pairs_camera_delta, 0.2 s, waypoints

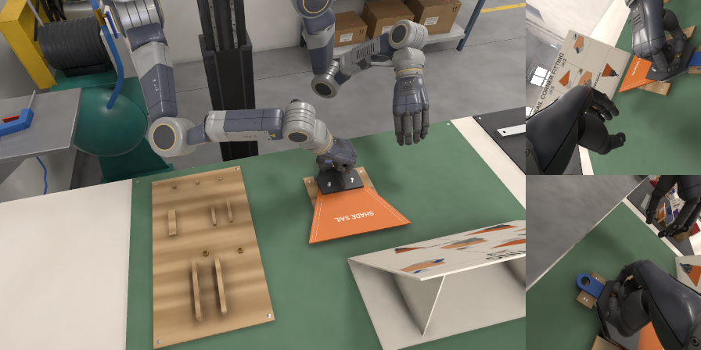R 187 -16 882, 2 62 78, 97 -21 14, 0, tips 18 37 106, 20 60 108, 7 43 66, -10 41 58, -22 41 53. L 355 -99 833, 28 80 54, 34 -61 72, 30, tips 15 -24 125, 21 -69 126, 4 -69 125, -12 -70 122, -27 -72 109. Base. Camera 699, -3 -62 -78

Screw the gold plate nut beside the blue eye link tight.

R: position x=+0 y=+0 z=+0 rotation rx=+0.5 ry=+10.9 rz=+13.1 thumb thumb_x=+0 thumb_y=+6 thumb_z=-4 index index_x=-1 index_y=-7 index_z=-4 middle middle_x=+0 middle_y=+1 middle_z=-2 ring ring_x=+0 ring_y=+0 ring_z=-1 little little_x=+0 little_y=+1 little_z=-2 | L: position x=+1 y=+0 z=+0 rotation rx=+0.0 ry=+0.1 rz=-0.1 grip=-1 thumb thumb_x=+0 thumb_y=+0 thumb_z=+0 index index_x=+0 index_y=+0 index_z=-1 middle middle_x=+0 middle_y=+0 middle_z=+0 ring ring_x=+0 ring_y=+0 ring_z=+0 little little_x=-1 little_y=+1 little_z=+0 | base forward=+0 left=+0 turn_left=+0.0
